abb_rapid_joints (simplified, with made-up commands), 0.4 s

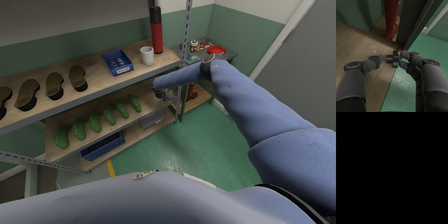R joints 81 -7 -127 67 -69 -35 -67, 902 65 556, 58 -35 -73, -51 -86 1, 39, tips 0 -31 177, 15 31 178, -15 30 178. Torso joints 592. Base. Camera 129 8 1397, 57 8 -82, 13 -99 0
MoveAbsJ [81.4,-6.8,-127.1,67.0,-69.5,-35.3,-66.7], v10, fine, tool0;
g_MoveTo 38.7;
Set_thumb [0.0,-30.8,176.8];
Set_index [15.2,30.6,178.1];
Set_middle [-15.2,30.2,178.3];
Set_torso [592.3];
Set_base [0.0,0.0,0.0];

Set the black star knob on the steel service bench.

g_MoveTo 12.6;
Set_thumb [0.0,-21.7,176.8];
Set_index [15.2,22.4,178.1];
Set_middle [-15.2,21.2,178.3];
Set_base [0.1,-0.1,0.0];
